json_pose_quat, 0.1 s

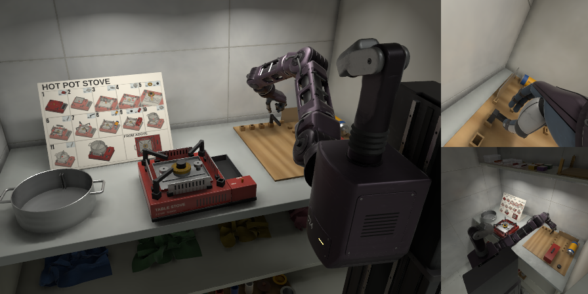R 6 -741 96, -2 -28 -96, -98 -19 8, 21, tips 13 23 104, 19 56 105, 5 56 105, -8 33 55, -18 33 50. Base. Camera 407 556 643, -13 -87 -47, -99 14 1
{"arm": {"position": [0.006, -0.741, 0.096], "rotation": [0.118, 0.766, -0.626, 0.082], "gripper": 0.021, "thumb": [0.013, 0.023, 0.104], "index": [0.019, 0.056, 0.105], "middle": [0.005, 0.056, 0.105], "ring": [-0.008, 0.033, 0.055], "little": [-0.018, 0.033, 0.050]}, "base": [0.000, 0.000, 0.000]}

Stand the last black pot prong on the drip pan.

{"arm": {"position": [0.000, -0.746, 0.095], "rotation": [0.122, 0.755, -0.639, 0.077]}}
